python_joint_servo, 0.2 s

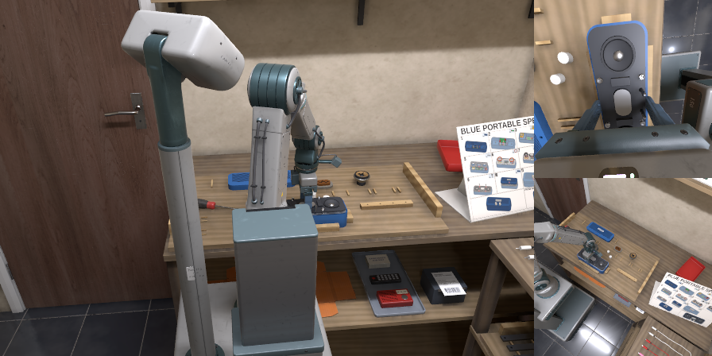R joints 24 8 -1 128 1 44 -114, 388 -153 85, 0 0 -100, -100 2 0, 78. Torso joints 412. Base. Camera -734 58 820, 87 -7 -49, -10 -99 -2
arm.servo_j([0.416, 0.139, -0.023, 2.232, 0.010, 0.767, -1.992])
arm.gripper.move(0.078)
torso.move(0.412)
base.move(0.000, 0.000, 0.000)

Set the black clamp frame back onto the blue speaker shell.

arm.servo_j([0.416, 0.143, -0.023, 2.234, 0.010, 0.761, -1.992])
arm.gripper.move(0.094)
